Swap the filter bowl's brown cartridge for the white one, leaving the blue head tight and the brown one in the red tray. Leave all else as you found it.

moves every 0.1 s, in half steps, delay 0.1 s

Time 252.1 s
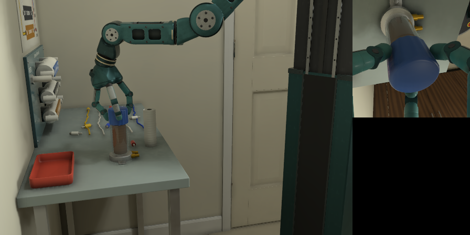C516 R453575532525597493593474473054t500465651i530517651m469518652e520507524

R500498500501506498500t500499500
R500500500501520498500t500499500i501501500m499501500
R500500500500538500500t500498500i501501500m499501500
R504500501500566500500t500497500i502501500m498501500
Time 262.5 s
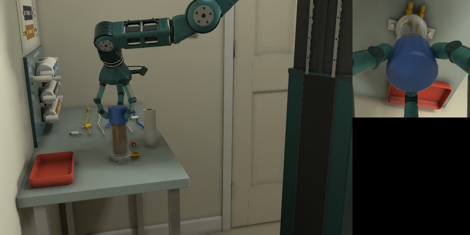C516 R453574531500600500512500401052t500466652i531518652m470517652e522509516

R502500501498390499500
R502500501498392499500
R502498501499396502500
R502498501499418502500
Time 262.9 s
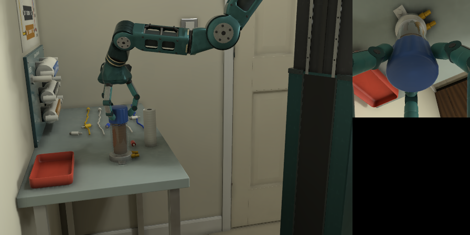C516 R453574531501600500574499433052t500466652i531518652m470517652e531516519

R501498502499446502500
R502494501498472499500
R502488501
R500490500
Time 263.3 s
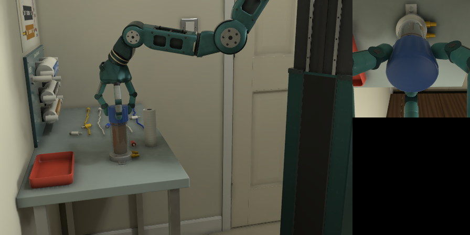C516 R453572531500600501596500473052t500466652i531518652m470517652e536518521

R500496500
hold
hold
R500486500500502500500
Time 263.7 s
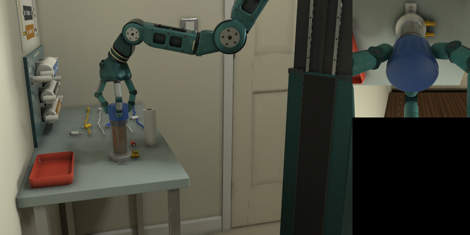C516 R453571532500600500596500472052t500466652i531518652m470517652e536518522

R501470498500504500500
R504452495500506500500
R510442488500508500500
R530446469500514500500
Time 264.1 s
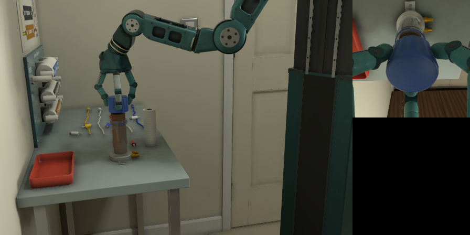C516 R454564531500600500595500469052t500466652i531518652m470517652e535518521

R551462451500518500500
R563482438501518498500
R567502431501518498500
R561534437501516498500m531484485
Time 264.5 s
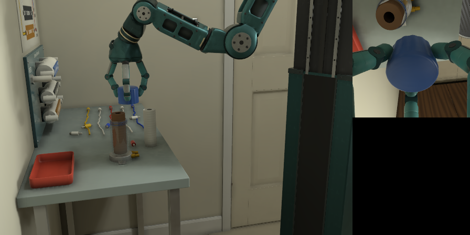C516 R465557520500600500590500457052t500466652i531518652m470517652e541521517

R551562451501512498500
R530582469500508500500m531484485
R514594488498504499500m531484485
R506600495m531484485
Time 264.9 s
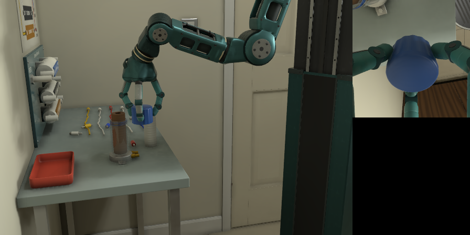C516 R474571510500600501586500450052t500466652i531518652m470517652e552525513

R500600500m531484485
R500592500m531484485
R502580501m531484485
R502558501m531484485
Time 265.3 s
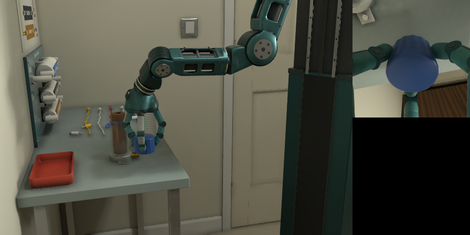C516 R474594510501600500586499450052t500466652i531518652m470517652e553526513

R500536500m531484485
R498516499m531484485
Rm531484485
R500500500m531484485
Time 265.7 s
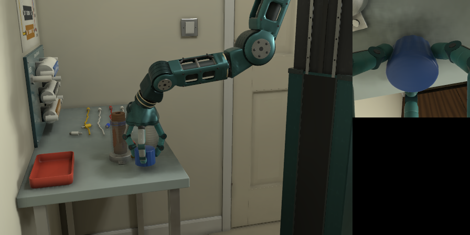C516 R474599510500600500586500450052t500466652i531518652m470517652e552525513

Rm531484485
R502502501m531484485
R502510501m531484485
R500520500m531484485
R498520499m531485485
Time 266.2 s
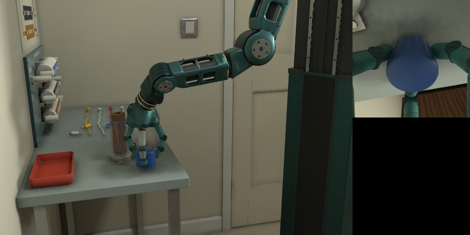C516 R474602510500600500586500450052t500466652i531518652m470517652e551525513

R500514500i468483484m531485485
R500508500i468483484m531485485
Ri468483484m531485485
Ri468483484m531485485
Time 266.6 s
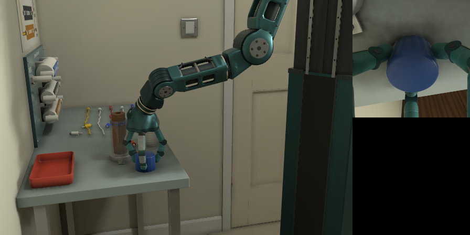C516 R474604510500600500586500450052t500466652i531518652m470517652e551525513

Ri468483484m531485485
Rt500519493i475487489m524488490
Rt500506499i491495498m509496498
R500500500500502500500t500499500i501500500m499500500
Rt500499500
R500500500500504500500t500499500i501501500m499501500
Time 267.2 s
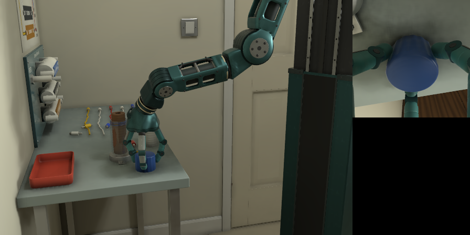C516 R474604510500600500586500449056t500464652i532519652m469518652e551525513

Rt500498500i501501500m499501500
R500498500500502500500t500495500i504502500m496502500
R500486500t500495500i504502500m496502500
R500472500i502501500
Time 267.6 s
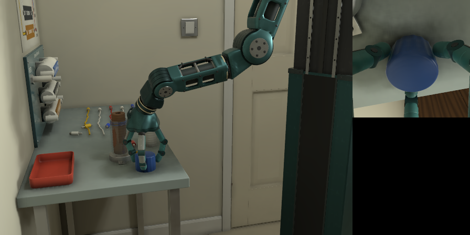C516 R474604510500600500585500447060t500462652i534520652m467519652e550525513

R500448500
R500426500
R500410500
R500402500
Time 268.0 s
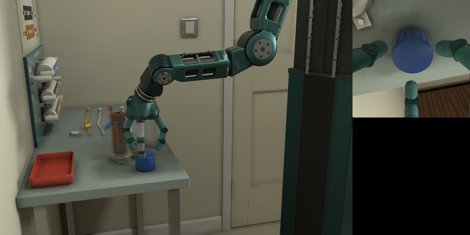C516 R474593510500600500585500447066t500458652i536521652m464521652e553526513

R499400502501500498500
R494402506
R477412520
R459428540
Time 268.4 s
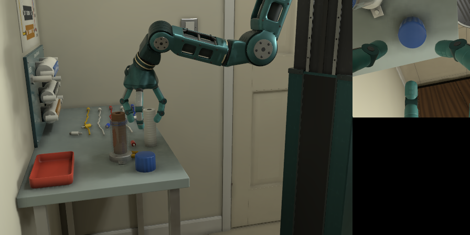C516 R473568511500600500585500447066t500458652i536521652m464521652e550525514

R443458558
R433486568
R433508568500498500500
R440524559
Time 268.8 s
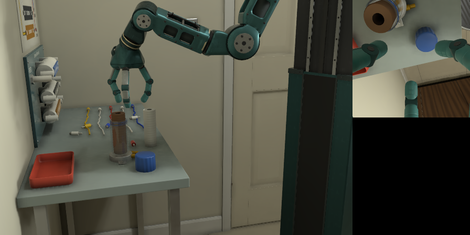C516 R462561522501600500585499447066t500458652i536521652m464521652e541521516

R461544538
R482556518
R494552506
R500536500
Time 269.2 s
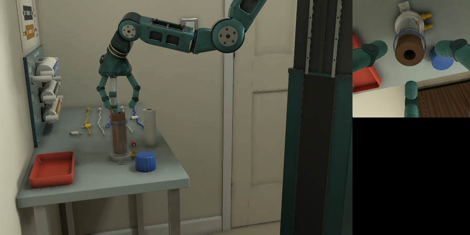C516 R453571532501600500585499448066t500458652i536521652m464521652e534517520

R501518498
hold
hold
hold
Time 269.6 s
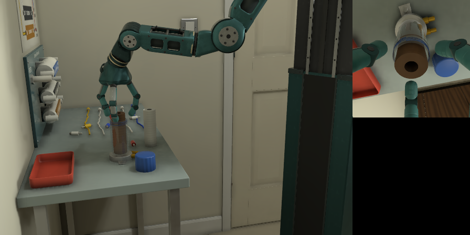C516 R453574531500600500585500448066t500458652i536521652m464521652e534517520

Rt500505500i495497500m505497500
Rt500511500i491495500m510494500
Rt500512500i490494500m510494500
Rt500512500i490494500m510494500
Rt500505500i496498500m504498500
